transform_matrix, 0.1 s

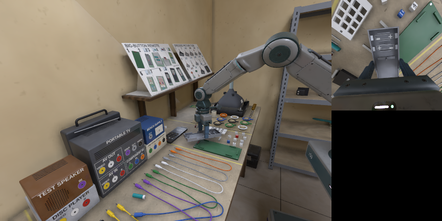R 637 -65 59, 0 5 -100, -60 80 4, 69. Base. Camera 465 689 479, 44 -84 -33, -90 -43 -9
matrix: -0.799 -0.601 -0.003 0.637 -0.601 0.798 0.046 -0.065 -0.025 0.039 -0.999 0.059; gripper: 0.069
base: 0.000 0.000 0.000

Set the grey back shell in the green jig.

matrix: -0.970 -0.241 -0.006 0.592 -0.241 0.968 0.065 -0.045 -0.009 0.064 -0.998 0.061; gripper: 0.067
